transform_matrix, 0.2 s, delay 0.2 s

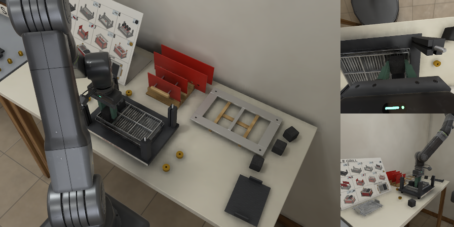R 403 222 83, 0 0 -100, -1 100 0, 37. Base. Camera -95 -343 984, 53 33 -78, 55 -84 2
matrix: -1.000 -0.011 0.000 0.403 -0.011 1.000 0.003 0.222 0.000 0.003 -1.000 0.083; gripper: 0.037
base: 0.000 0.000 0.000

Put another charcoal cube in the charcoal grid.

matrix: -1.000 -0.014 -0.001 0.403 -0.014 1.000 0.002 0.222 0.001 0.002 -1.000 0.082; gripper: 0.060
